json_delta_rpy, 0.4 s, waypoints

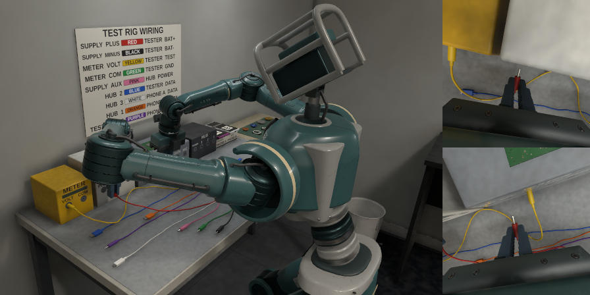R 484 60 87, 17 -2 -99, -9 -100 1, 9. L 506 257 60, 18 -1 -98, 0 -100 1, 9. Base. Camera -299 853 611, 53 -76 -38, -81 -59 4

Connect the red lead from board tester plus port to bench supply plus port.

{"right": {"position": {"x": 19.6, "y": 36.4, "z": -24.8}, "rotation": {"roll": 0.1, "pitch": -0.4, "yaw": 4.7}, "grip": 0.00}, "left": {"position": {"x": 0.1, "y": 0.2, "z": -0.1}, "rotation": {"roll": -0.1, "pitch": 0.0, "yaw": -0.1}, "grip": 0.00}, "base": {"forward": 0.1, "left": 0.0, "turn_left": 0.0}}
